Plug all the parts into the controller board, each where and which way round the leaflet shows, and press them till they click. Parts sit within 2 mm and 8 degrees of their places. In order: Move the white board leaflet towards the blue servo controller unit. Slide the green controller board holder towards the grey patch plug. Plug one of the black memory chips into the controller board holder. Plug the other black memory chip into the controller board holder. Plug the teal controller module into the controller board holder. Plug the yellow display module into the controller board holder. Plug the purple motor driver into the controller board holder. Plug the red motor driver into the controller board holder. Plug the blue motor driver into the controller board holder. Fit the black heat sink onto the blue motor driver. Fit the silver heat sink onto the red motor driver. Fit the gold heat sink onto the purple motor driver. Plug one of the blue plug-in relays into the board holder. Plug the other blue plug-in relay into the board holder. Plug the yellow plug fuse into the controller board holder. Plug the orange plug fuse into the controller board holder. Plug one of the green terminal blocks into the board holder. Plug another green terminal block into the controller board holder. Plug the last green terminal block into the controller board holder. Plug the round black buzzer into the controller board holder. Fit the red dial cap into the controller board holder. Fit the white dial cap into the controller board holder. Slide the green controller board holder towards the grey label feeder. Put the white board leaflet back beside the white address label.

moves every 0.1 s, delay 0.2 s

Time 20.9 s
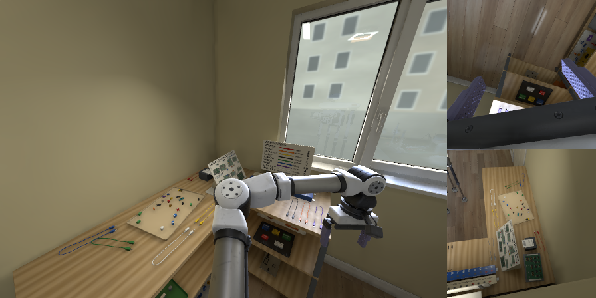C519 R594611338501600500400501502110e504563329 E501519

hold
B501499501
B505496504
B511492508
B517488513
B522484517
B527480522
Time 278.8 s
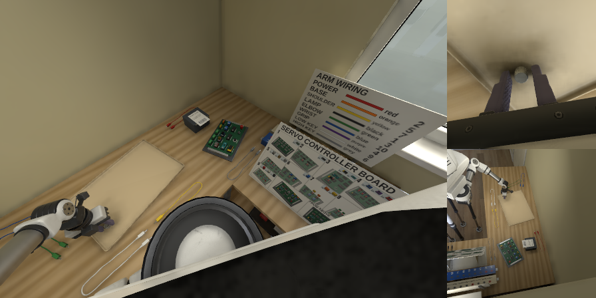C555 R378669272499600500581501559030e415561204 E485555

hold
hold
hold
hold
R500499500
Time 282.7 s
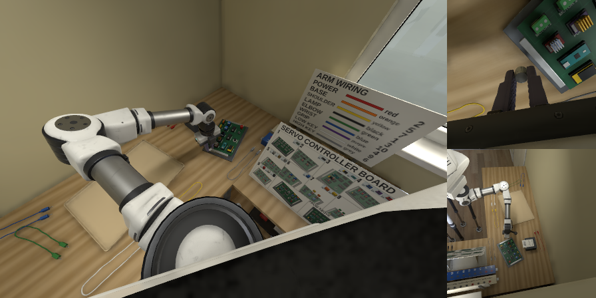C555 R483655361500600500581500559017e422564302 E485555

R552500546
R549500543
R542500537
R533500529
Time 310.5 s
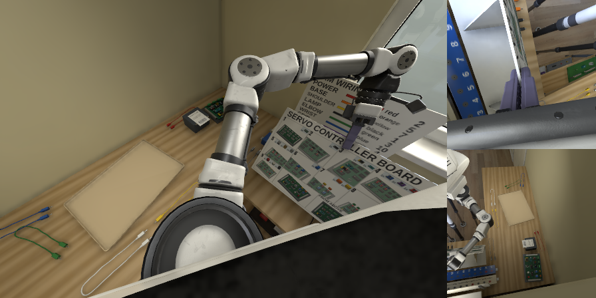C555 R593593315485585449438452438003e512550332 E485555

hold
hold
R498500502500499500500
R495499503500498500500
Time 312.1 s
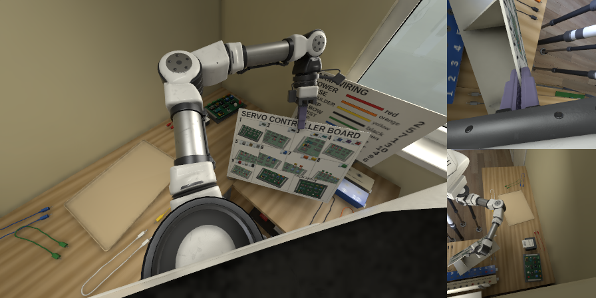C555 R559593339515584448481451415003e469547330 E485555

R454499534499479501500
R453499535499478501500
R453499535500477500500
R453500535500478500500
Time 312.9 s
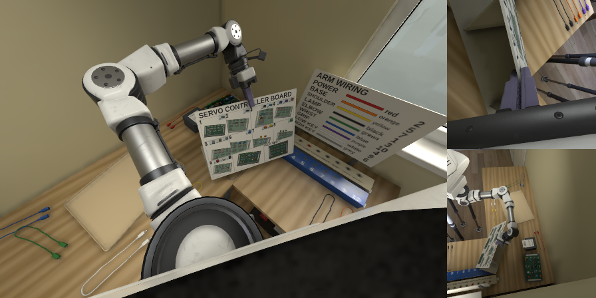C555 R523593366542584466532451419003e443547317 E485555

R461499530500482500500e487501488
R465500526499484500500e491502492
R471500521499487500500
R477500517500490500500
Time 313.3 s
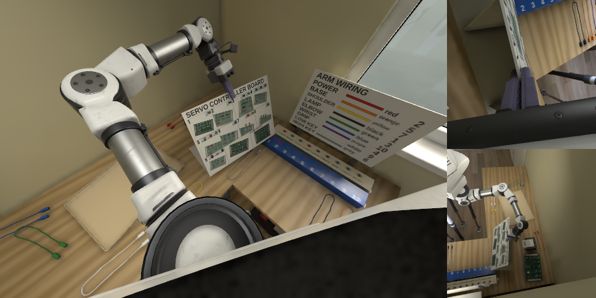C555 R506593379549585478553451431003e436547312 E485555

R483502513500492500500
R488506509500494500500
R493511505
R497515502
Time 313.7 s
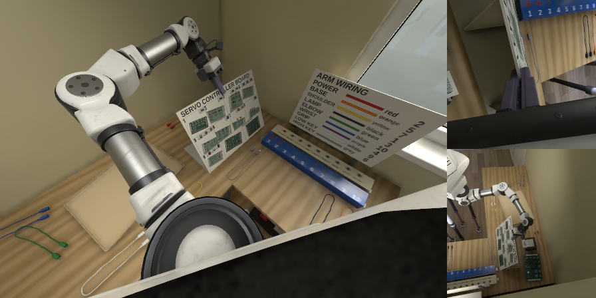C555 R497594387551585486563452440003e434548310 E485555

R500517500499500499500
R501519499
R500520499
R500520499
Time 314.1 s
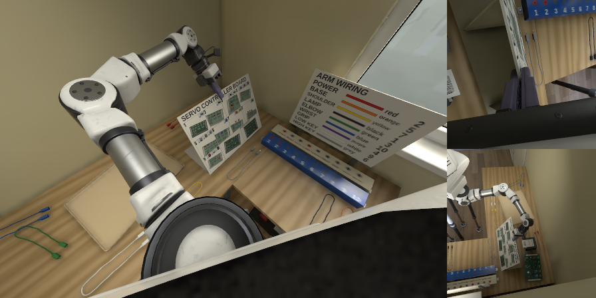C555 R496601387552584486564451440003e433552310 E485555

R500517500
R500515500
R500511500
R500507499
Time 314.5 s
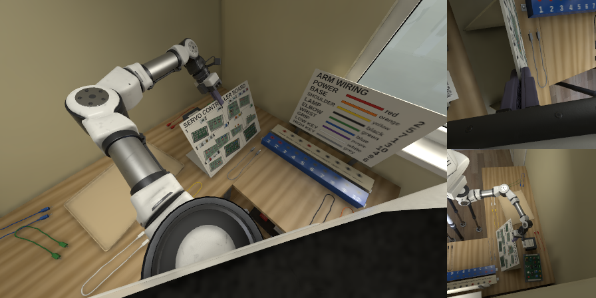C555 R496609387552584486564451440003e432556311 E485555

hold
hold
R500501500500500500500
hold
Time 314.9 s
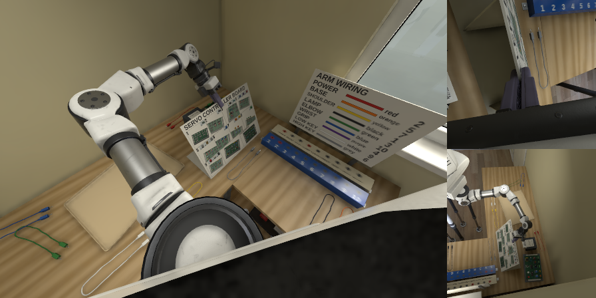C555 R496611387552584486563451440003e432557311 E485555

R501501500500500500540
R501501500501500500540
R501501500501500500540
R501501500500500500540
R500501500500499500540
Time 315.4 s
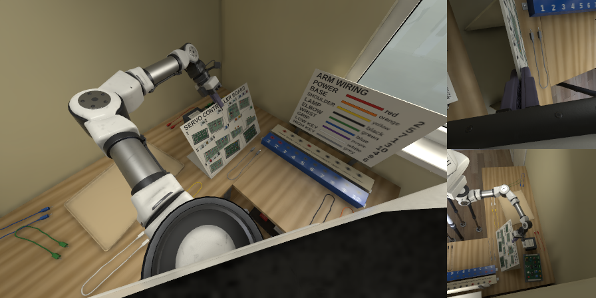C555 R496611387552584486563451440004e432557311 E485555

R500500500500499500532
R499500500501500500500
R500500500
hold
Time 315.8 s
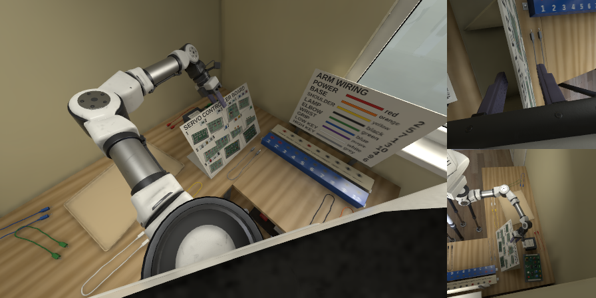C555 R496611387552584486564451441049e432557311 E485555

R498497500
R496493501
R493486502
R491480502
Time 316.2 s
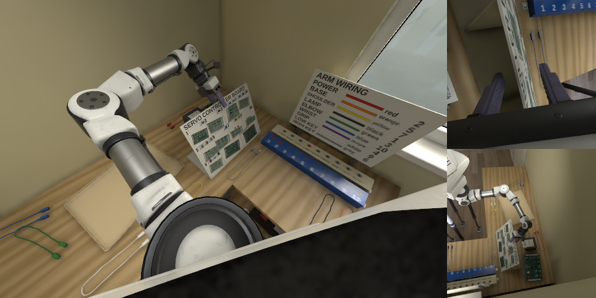C555 R495610387552584487564451440050e431557311 E485555

R489472500e501484496
R490466497500500500540
R496464491
R502467485500500501500
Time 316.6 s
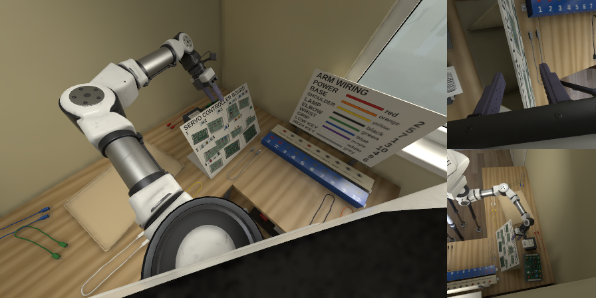C555 R491599387552584487564451440050e431551309 E485555

R506473478500499503500
R508480474501499505500e490489483
R508486472501499507500e489496484
R506492474501499509500e490499487
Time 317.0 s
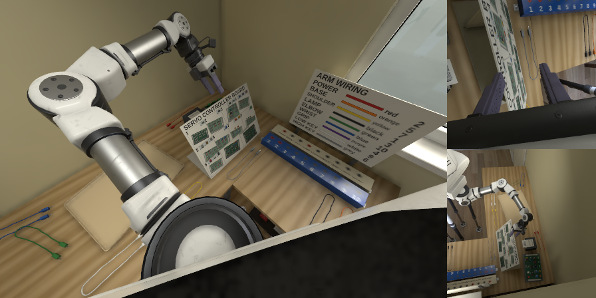C555 R493588379549586488566454441050e429544303 E485555

R503496477502498510500e492498489
R502498480502498510500e493499491
R500500483502499509500e496498493
R499500487501499509500e499497496
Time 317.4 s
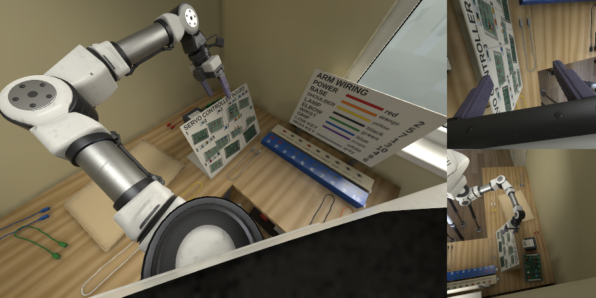C555 R495586369537592492573465441090e425543298 E485555

R498500492501499507500e499499498
R499500495501500504500e499502500
R499500498500500502500e499502500
hold
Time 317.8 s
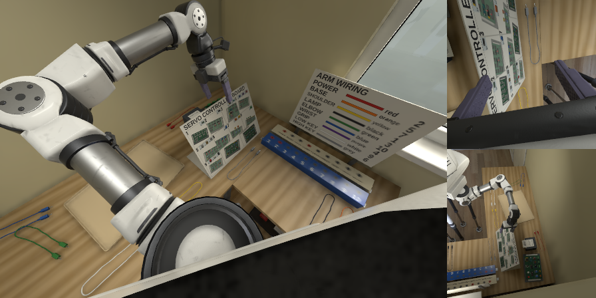C555 R494586365528596494577474441090e424543297 E485555

R500500500
hold
hold
hold
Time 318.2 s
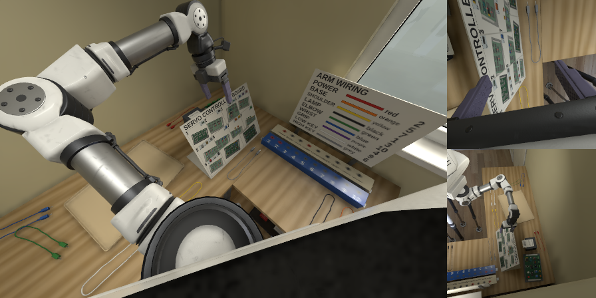C555 R494586365528596494577474442090e425543297 E485555

hold
hold
hold
hold
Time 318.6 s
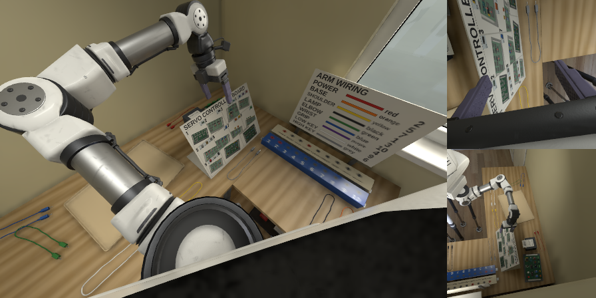C555 R494586365528596494577474442090e425543297 E485555

hold
hold
hold
hold
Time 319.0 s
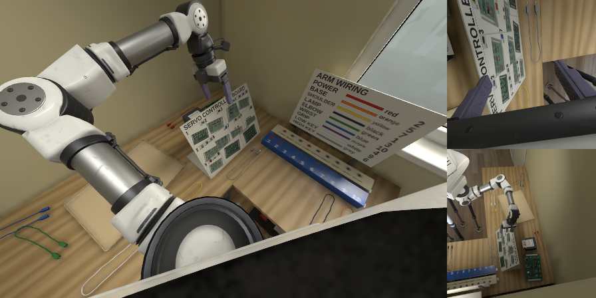C555 R494586365528596494577474442090e425543297 E485555

done
